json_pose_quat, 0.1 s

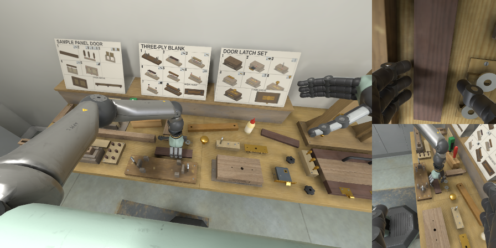R 434 -279 1347, 15 79 -59, 99 -15 6, 126, tips 0 -75 145, 23 74 147, 0 74 147, -23 74 147. L 530 108 855, -5 0 -100, 100 3 -5, 62, tips 0 41 145, 23 -39 147, 0 -39 147, -23 -39 147. Base. Head 7 52. Camera 130 7 1622, 61 8 -79, 12 -99 0
{"right": {"position": [0.434, -0.279, 1.347], "rotation": [0.276, -0.667, -0.592, -0.358], "gripper": 0.126, "thumb": [0.000, -0.075, 0.145], "index": [0.023, 0.074, 0.147], "middle": [0.000, 0.074, 0.147], "ring": [-0.023, 0.074, 0.147]}, "left": {"position": [0.530, 0.108, 0.855], "rotation": [0.018, -0.695, -0.718, 0.015], "gripper": 0.062, "thumb": [0.000, 0.041, 0.145], "index": [0.023, -0.039, 0.147], "middle": [0.000, -0.039, 0.147], "ring": [-0.023, -0.039, 0.147]}, "base": [0.000, 0.000, 0.000], "head": [0.122, 0.906]}

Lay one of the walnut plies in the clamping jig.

{"left": {"position": [0.530, 0.108, 0.850], "gripper": 0.063, "index": [0.023, -0.039, 0.146], "middle": [0.000, -0.039, 0.146], "ring": [-0.023, -0.039, 0.146]}}
